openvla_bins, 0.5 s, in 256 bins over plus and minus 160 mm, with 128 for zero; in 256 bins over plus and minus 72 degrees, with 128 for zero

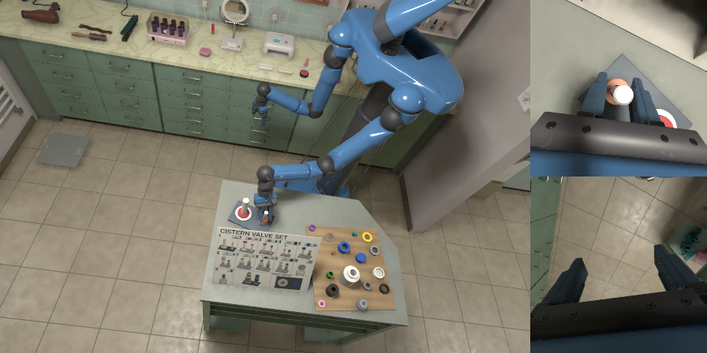R -41 -349 1974, -15 54 83, 49 76 -41, 94. L 1 190 1519, 0 90 43, -97 11 -23, 33. Base. Camera 2287, 15 -54 -83

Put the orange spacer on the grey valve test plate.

128 128 128 128 128 128 255 124 142 149 128 128 128 126 128 128 128
